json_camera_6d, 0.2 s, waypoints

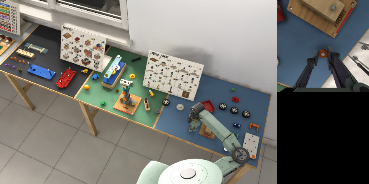R 377 249 1797, 3 57 82, 9 82 -57, 24. Base. Camera 1669, -3 -57 -82
{"arm": {"position": [0.377, 0.249, 1.797], "rotation": [0.995, -0.093, 0.029, 0.093, 0.816, -0.570], "gripper": 0.024}, "base": [0.000, 0.000, 0.000]}

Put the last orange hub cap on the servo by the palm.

{"arm": {"position": [0.375, 0.221, 1.758], "rotation": [0.995, -0.093, 0.029, 0.093, 0.815, -0.572], "gripper": 0.014}, "base": [0.000, 0.000, 0.000]}
